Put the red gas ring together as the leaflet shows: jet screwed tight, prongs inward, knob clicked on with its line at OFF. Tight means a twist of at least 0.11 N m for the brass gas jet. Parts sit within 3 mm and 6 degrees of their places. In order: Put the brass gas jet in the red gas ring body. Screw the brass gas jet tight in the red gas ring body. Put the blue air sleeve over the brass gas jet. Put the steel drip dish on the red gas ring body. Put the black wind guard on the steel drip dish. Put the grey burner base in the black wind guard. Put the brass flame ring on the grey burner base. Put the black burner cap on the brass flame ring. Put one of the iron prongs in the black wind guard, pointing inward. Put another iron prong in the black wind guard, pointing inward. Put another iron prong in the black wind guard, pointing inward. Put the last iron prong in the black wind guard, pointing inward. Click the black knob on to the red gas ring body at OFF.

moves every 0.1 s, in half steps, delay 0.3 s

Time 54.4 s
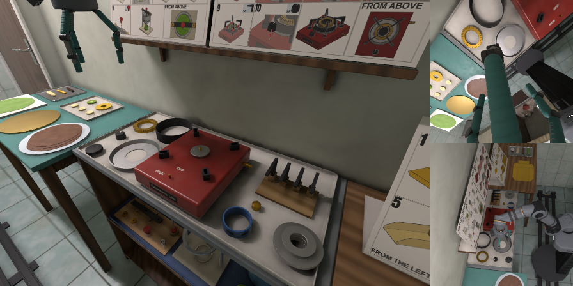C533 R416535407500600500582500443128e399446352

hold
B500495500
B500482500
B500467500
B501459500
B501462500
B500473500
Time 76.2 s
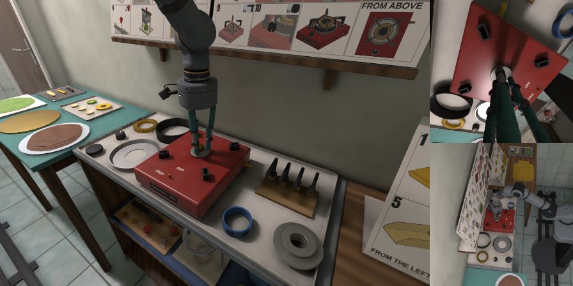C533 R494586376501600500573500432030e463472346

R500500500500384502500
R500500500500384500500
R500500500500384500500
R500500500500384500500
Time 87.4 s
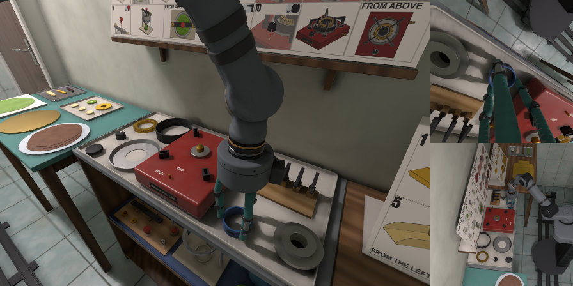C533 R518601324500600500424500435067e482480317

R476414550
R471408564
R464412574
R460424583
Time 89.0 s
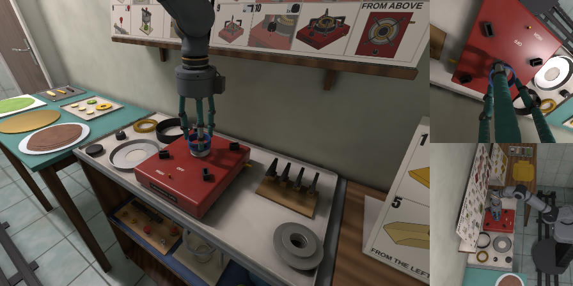C533 R493580376500600499424500435067e456472346

hold
hold
R502506498
R502512498502500500500
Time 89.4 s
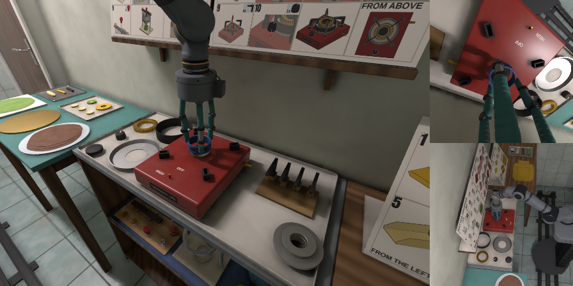C533 R493581376501600500424500435067e456472346

R502516500
R500516500
R500514500
R500512500
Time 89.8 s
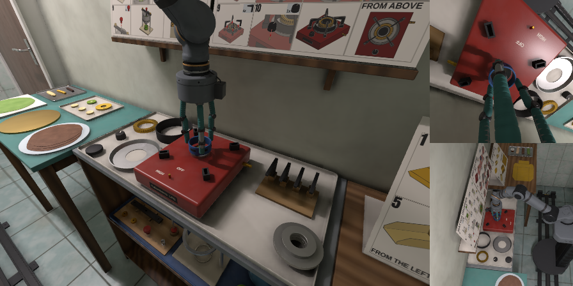C533 R494583376500600500423501436067e457473346

R500508500
hold
hold
R500502500500500500514
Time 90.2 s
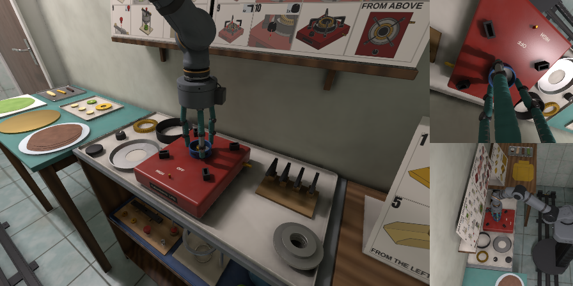C533 R494586376500600500424501436067e458475346

R500502500500500502512
hold
R500500500
hold
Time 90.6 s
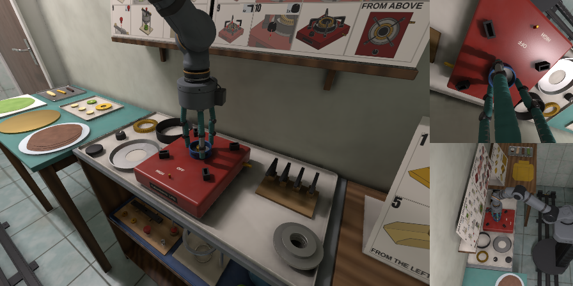C533 R493586376500600500424500435071e458475347

hold
R500494500
R500484500
R490474495502496500500
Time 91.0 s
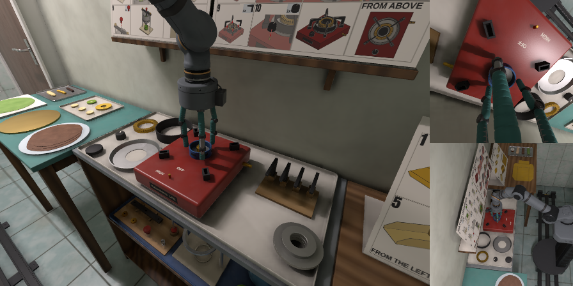C533 R493586376500600500424500435079e458475346

R473468488506490500500
R445474480510478499460e456452477
R416488474516466499460e444448470
R399496477522458500460e443450464
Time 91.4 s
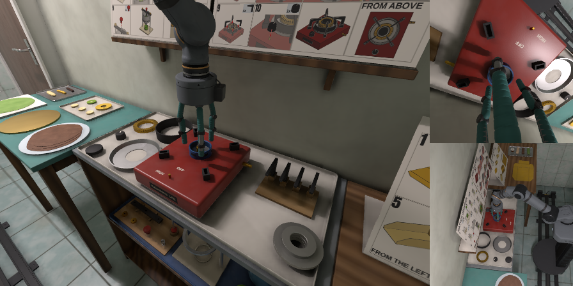C533 R491581375500600503426502433079e455470344

R399498481524454498460e445460464
R405500483522454496460e440476466
R411502487521456493462e438490467
R410504491521456492500e432502465
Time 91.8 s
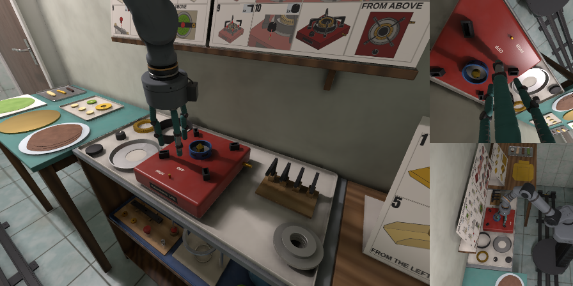C533 R471579370499598519450516415056e443459337

R414512492521458490500
R418524494523460488500
R426536499521462488500e458538467
R448550504515470489500e479548482
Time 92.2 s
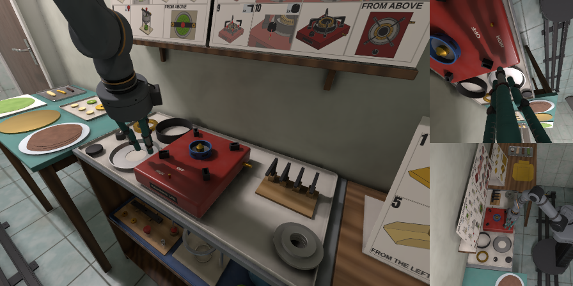C533 R451580368497594534481533408020e428460328

R469556510511478491500e491554491
R481542509508486495500e495546492
R490524503504494496500e492528493
R496510502
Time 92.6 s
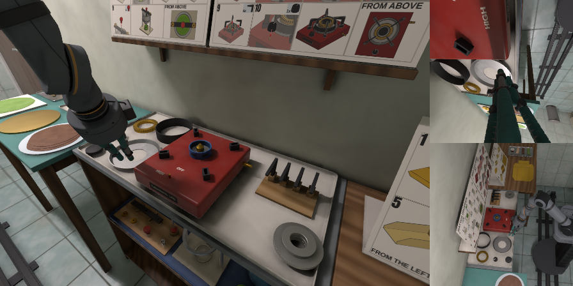C533 R439590369495589545505545411018e422471323

hold
hold
hold
R500512500
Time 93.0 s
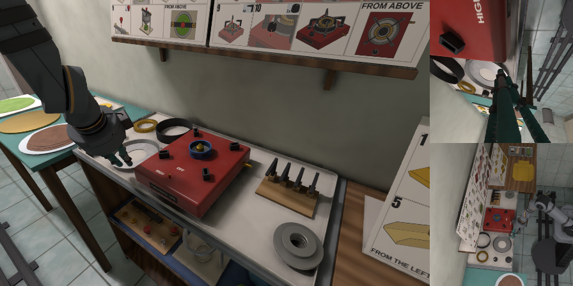C533 R438594369496588547508547412018e421474322

R502524502500498500500
R502532504
R502534506
R499530508
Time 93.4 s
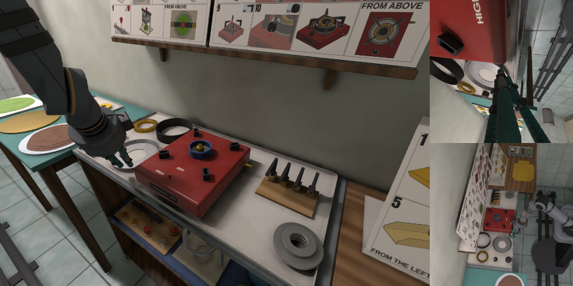C533 R438596369495588546509547412018e422477323

R499520508500500500483
R500510506
hold
hold
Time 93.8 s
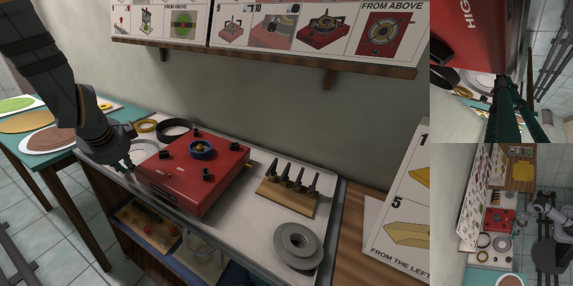C533 R438603371495588546509547412017e423483325

hold
hold
R500498498
R500488498
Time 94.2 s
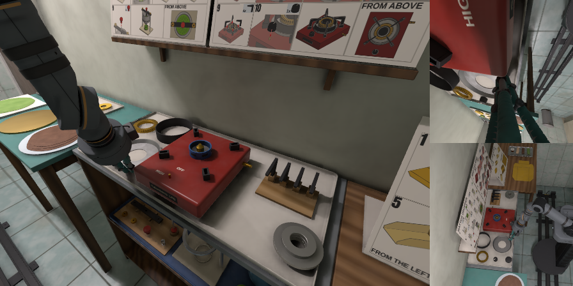C533 R438603371495588546509547412008e423483325

R502474500
R510448501500498500500
R520426495502496500500
R537408493502492502500
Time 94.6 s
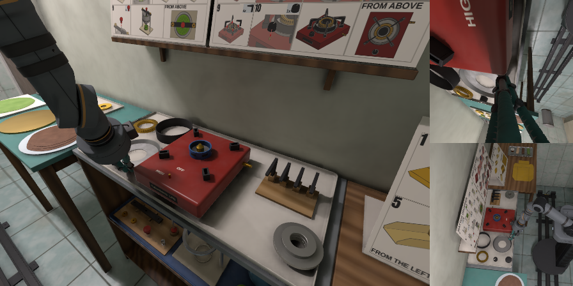C533 R438600371495589546509547412007e422481325

R553404492502488502500
R577424488502482502500
R600450481504478504500
R614474476506476504500
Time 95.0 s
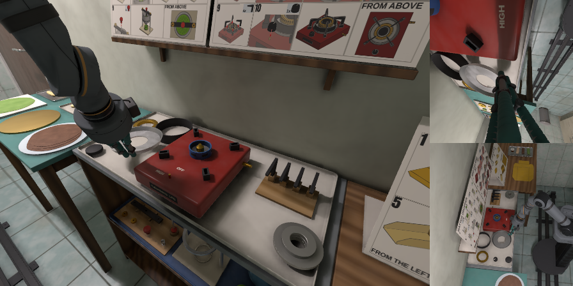C533 R445582370493588546514547413007e425465323

R618490475506476502500
R618498477506476500500
R616498478506476500500
R616500478508478501500
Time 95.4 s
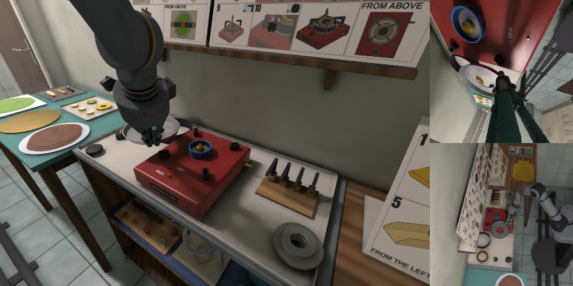C533 R469575365482587545529549418007e445465321

R614504476510478501500
R600510479508482501500
R583514484508486499500
R551516490506492498500
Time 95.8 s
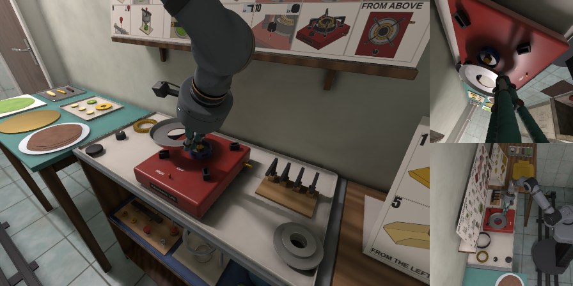C533 R494575360472585544543553427007e469476318

R527516494504496498500
R510510501
R502506502
hold
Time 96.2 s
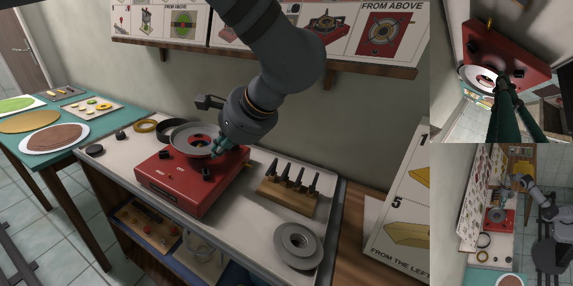C533 R507579357468584544549555432007e482485316

hold
hold
R498508498
R496516498
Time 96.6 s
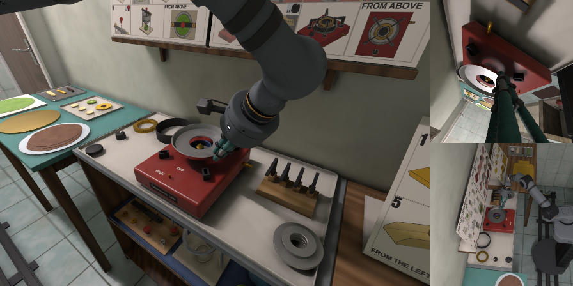C533 R507579357468584545549555432007e482485316

R496516498
R498510500502500500500
R496504506500500500500
R493502510498500498500
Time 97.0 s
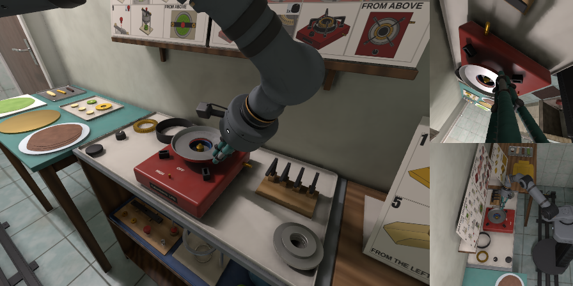C533 R507582357468584545549555432007e482487316

R496508506494500496500
R500516498494500496500
R502522498496500498500
R502522498
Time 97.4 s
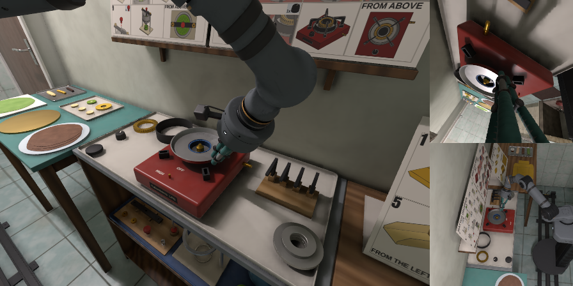C533 R506584358470585543550553431007e481487317

R500514498
hold
hold
R500500500
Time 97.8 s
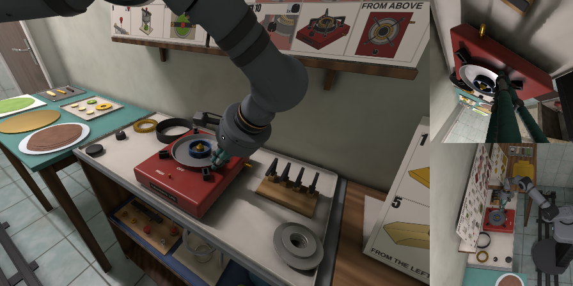C533 R506588358471586542551551430007e481489318

R500500500500500500514
R500500500500500500511
hold
hold
hold
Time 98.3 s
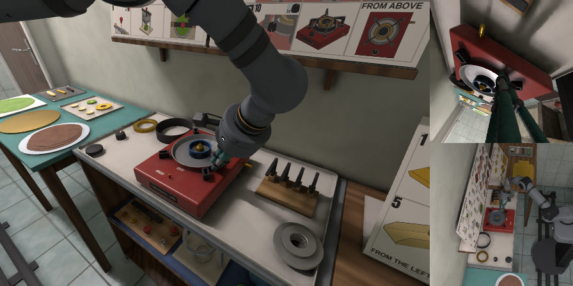C533 R506588358471586541551551430009e481489318

R504492494
R507478492500500500506
R498452502496506500500
R480436521490512501500
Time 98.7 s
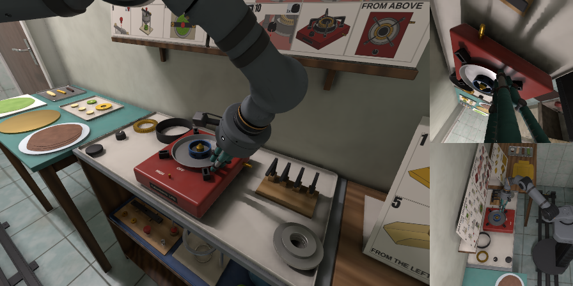C533 R506587358471586541551551430018e481488318

R454440549484520501500e433444541
R434456573478528500500e413454562
R423474587474536500500
R421490588472538498500
